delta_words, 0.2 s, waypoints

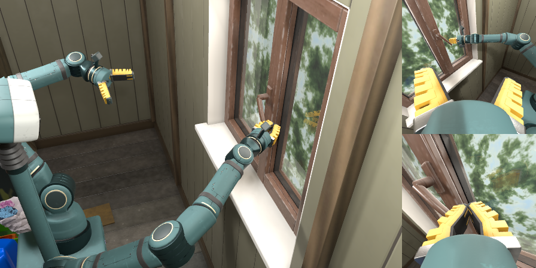R 236 782 1053, 62 -1 78, 77 19 -61, 0. L -266 690 1153, 86 23 -45, -51 28 -82, 87. Camera 2227, 0 61 79, 100 0 0

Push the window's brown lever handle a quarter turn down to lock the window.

R left 15 down 20 away 55 tipaway 4 tipleft 5 L right 2 tipaway 0 open 1
